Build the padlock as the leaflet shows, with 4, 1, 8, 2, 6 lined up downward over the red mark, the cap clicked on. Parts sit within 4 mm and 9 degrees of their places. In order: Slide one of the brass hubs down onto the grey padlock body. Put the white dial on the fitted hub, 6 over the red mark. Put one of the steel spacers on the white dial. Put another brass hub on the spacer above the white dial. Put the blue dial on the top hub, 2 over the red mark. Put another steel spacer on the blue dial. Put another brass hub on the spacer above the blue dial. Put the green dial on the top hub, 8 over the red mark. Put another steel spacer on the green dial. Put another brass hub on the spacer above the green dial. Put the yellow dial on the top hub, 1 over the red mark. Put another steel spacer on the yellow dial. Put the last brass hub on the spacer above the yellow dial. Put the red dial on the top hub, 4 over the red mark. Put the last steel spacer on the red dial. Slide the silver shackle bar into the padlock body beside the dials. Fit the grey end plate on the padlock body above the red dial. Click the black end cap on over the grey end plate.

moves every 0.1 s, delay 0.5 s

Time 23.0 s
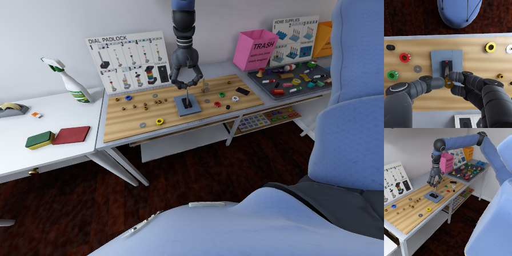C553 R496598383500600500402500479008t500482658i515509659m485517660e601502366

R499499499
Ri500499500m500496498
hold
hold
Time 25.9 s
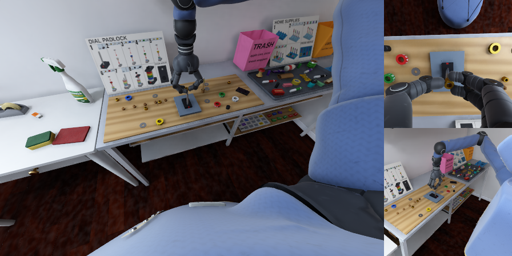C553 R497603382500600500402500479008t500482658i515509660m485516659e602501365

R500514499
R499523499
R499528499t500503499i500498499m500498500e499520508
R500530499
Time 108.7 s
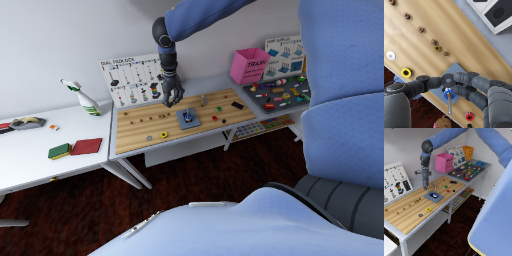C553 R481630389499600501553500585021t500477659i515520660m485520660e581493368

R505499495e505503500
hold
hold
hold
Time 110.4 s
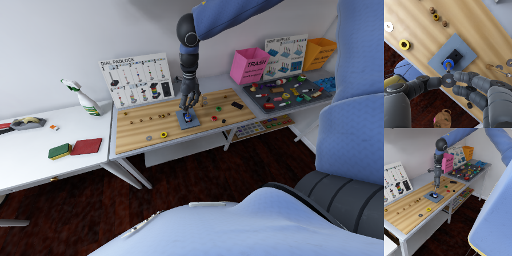C553 R498629381500600499553501585021t500477659i515520660m485520660e593492364

hold
hold
hold
R499506499
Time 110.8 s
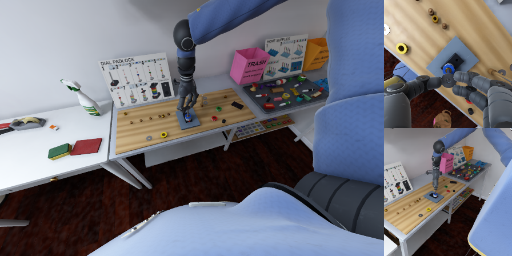C553 R497633382500600499553501585021t500477659i515520660m485520660e591495366

R499513499
R499522499
R499526499
R500525499
R500519499e495513506
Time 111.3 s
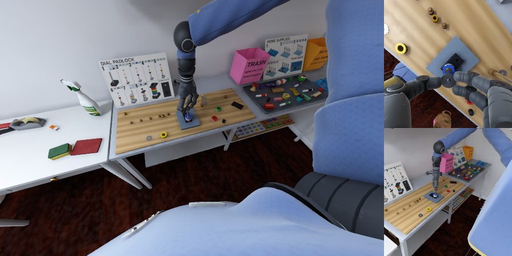C553 R496634382500600500553501585021t500476659i515520660m485520660e591496367

R500513499
R499507498t500502499i500498499m500498499
Rt500501500i500499500m500499500
R499500499t500499500i500501500m500501500
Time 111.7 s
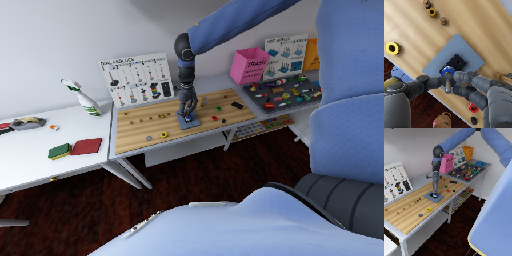C553 R496644382500600499553501585021t500476659i515520660m485520660e589502370

Rt500498500i500503500m500503500
Rt500496500i500504500m500504500
Rt500497500i500504500m500504500
Rt500499500m500503500
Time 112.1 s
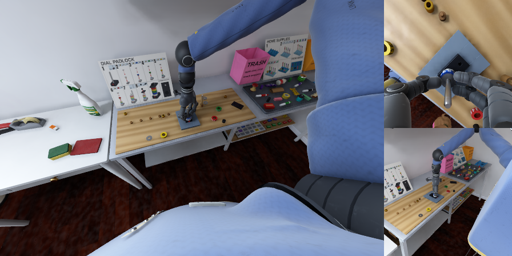C553 R496649382500600499553501585021t500476659i515520660m485520660e588504371

hold
hold
hold
R499489499
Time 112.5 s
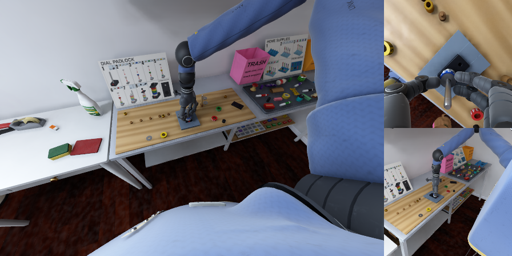C553 R496649382500600499553501585028t500473659i515524660m485524660e588504371

R499477499
R499463498
R499455498t500504500i500496500m500496500e507474486
R495459500t500503499i500499500m500499500
R487471501t500504500i500497500m500497500
R472489503t500501500i500499500m500499500
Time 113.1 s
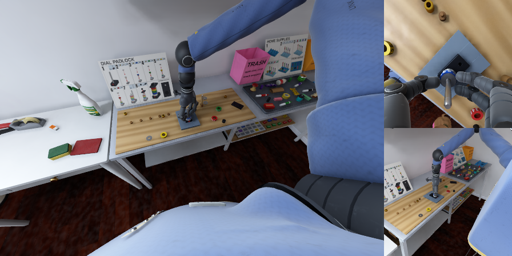C553 R496646382500600499553501585029t500473659i515525660m485525660e589502370

R457502506t500502499i500498499m500498499
R448510506t500499500i500499500m500499500
R445512506t500501499i500498499m500498499e446510512
R445512506t500499500i500499500m500500501
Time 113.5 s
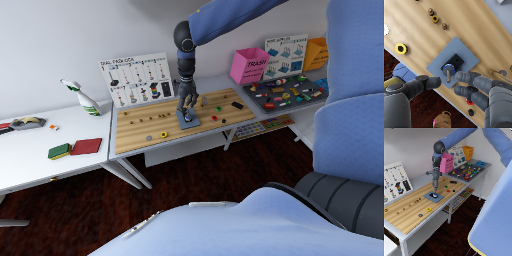C553 R495630382499600500553500585024t500476659i515523660m485523660e590492365

R444511506t500501500
R444511506t500500501i500500501m500500501
R445512506
R445512506
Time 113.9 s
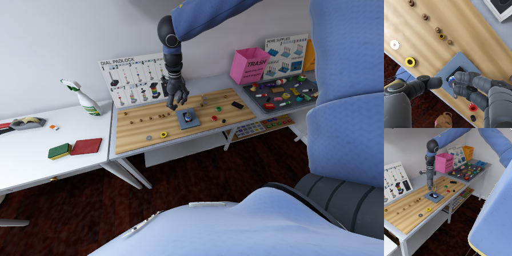C553 R477631384500600499553501585021t500477658i515521660m485521659e570495370

R444513506
R444512506
R445512506
R445511506
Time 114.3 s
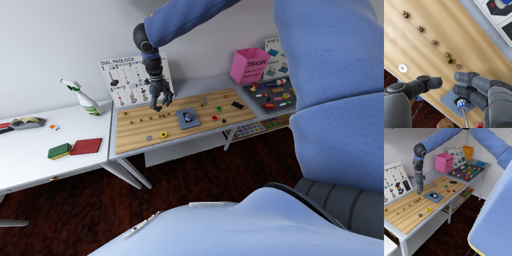C553 R454636388500600499553501585021t500478659i515521660m485521660e548501373

R445512507
R445512507
R446513507
R449512506
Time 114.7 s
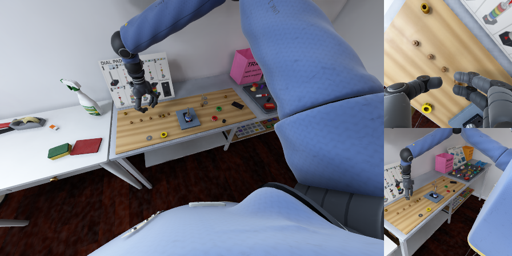C553 R431642391500600499553501585021t500477659i515521660m485521660e526508372

R456511505
R469509504
R482507502
R493504501
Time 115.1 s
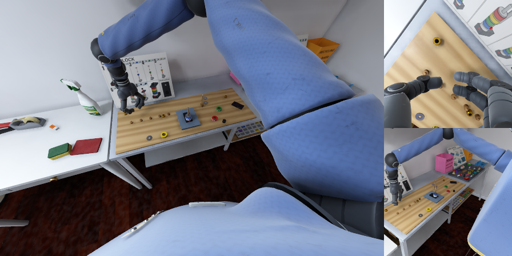C553 R408648394500600499553501585021t500477659i515521660m485521660e503517367

hold
hold
hold
hold
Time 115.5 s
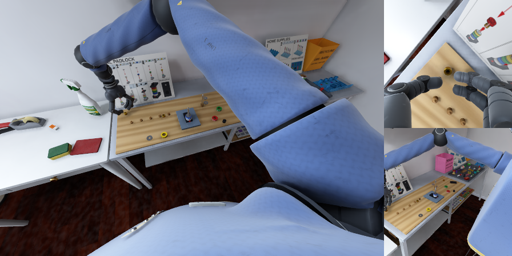C553 R393653396501600499553501585021t500477659i515521660m485521660e489524361

hold
R501498500
hold
hold
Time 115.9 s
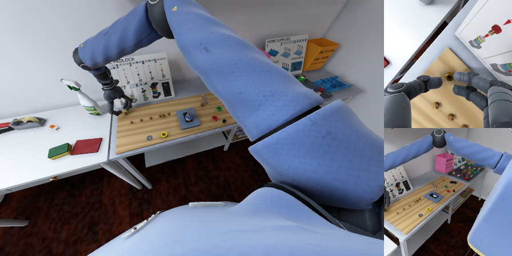C553 R391653396500600500553500585021t500477659i515521660m485521660e489525361

R501499499
hold
hold
hold
hold
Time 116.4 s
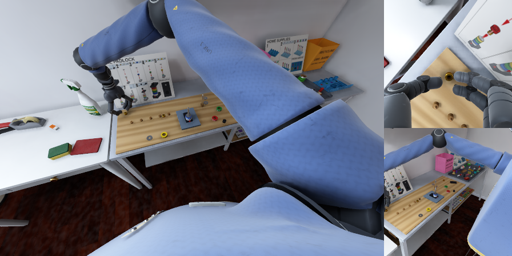C553 R391653396500600500553500585021t500477659i515521660m485521660e489525361

hold
R500505498
R500511498
R500515498
R500514499
R500510499
R500505499
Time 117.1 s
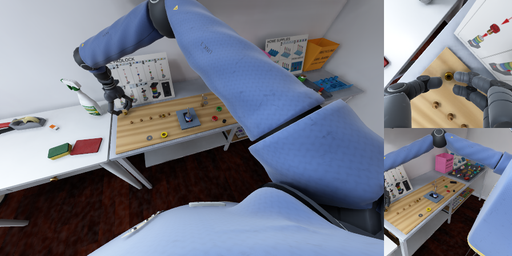C553 R391654396500600500553500585021t500477659i515521660m485521660e489525362

R501502499
hold
hold
Ri500501500
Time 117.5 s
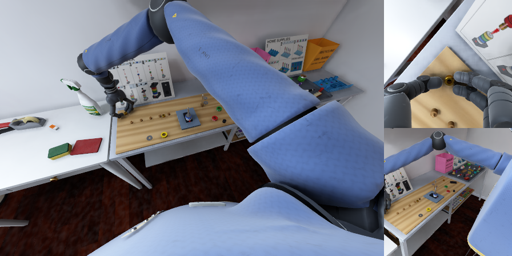C553 R391660396500600499553501585021t500477659i515521660m485521660e488529362

R500500498t500504500i500496500m500496500
Rt500505500i500495500m500495500
Rt500505500
Rt500504500i500495500m500495500
Rt500499500i500495500m500495500
Ri500495500m500501500
Ri500495500m500501500
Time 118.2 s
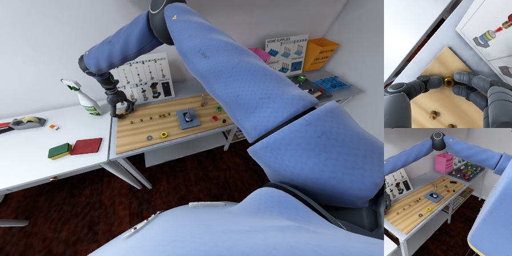C553 R391661396500600500553500585017t500479659i515519660m485519660e488529362

Ri500495500
Ri500495500
Rt500502499i500500499m500499499
Rt500504498i500499499m500498499
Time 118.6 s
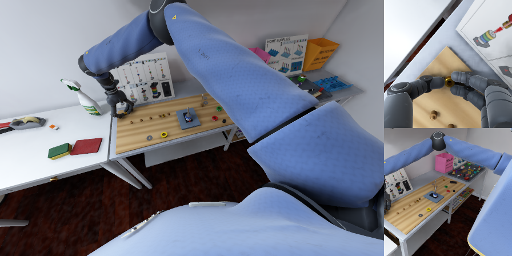C553 R391661396500600500553500585011t500481659i515514660m485515660e488529362

hold
R500499499m500498499
R500494499i500498499m500497499
R502487498
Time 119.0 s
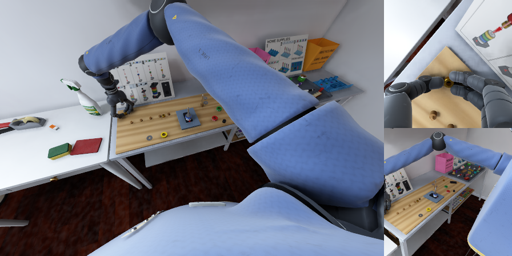C553 R391661396500600500553500585011t500480659i515511660m485516660e488529362

R512480497t500502500m500498500
R525476496
R540478494
R550483493m500498499
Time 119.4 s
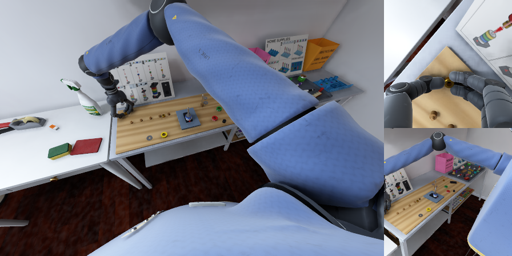C553 R391661396500600500553500585009t500482658i515511660m485516660e488529362

R554485492t500502499
R554485492m500497498
R554486492t500503498i500497499m500496498
R553486492e546481507
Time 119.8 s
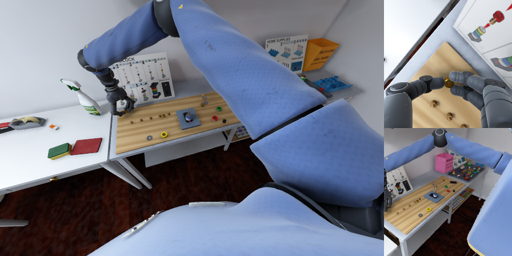C553 R399653395500600500553500585009t500482659i515511660m485516660e499520366

R553485492t500503499e547482505
R553485492
R554486492
R554486492
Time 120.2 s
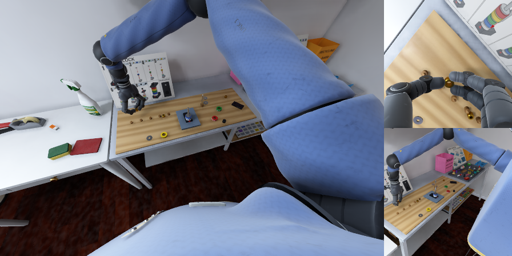C553 R420647392499600501553500585009t500482659i515511660m485516660e521511372

R554486492
R554486491
R553485492e548485493
R553486492e547486491
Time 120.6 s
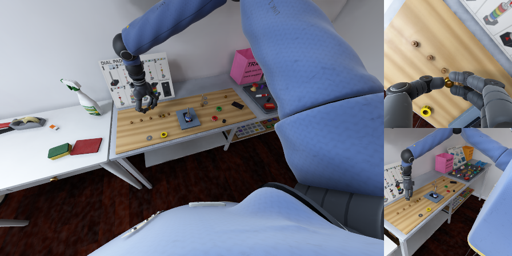C553 R443641389499600500553500585008t500482658i515511660m485515660e543503373

R553485492
R552486492
R548486493
R542488494
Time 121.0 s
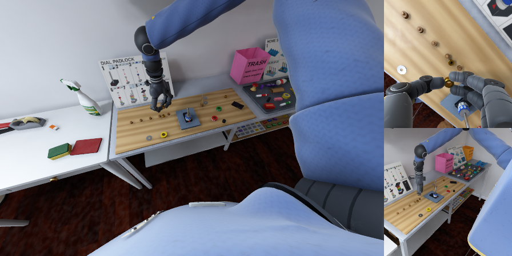C553 R465636386499600500553500585008t500482659i515511660m485515660e565497371

R530491495
R519494496i500499500
R508496498
Rt500502499m500497499
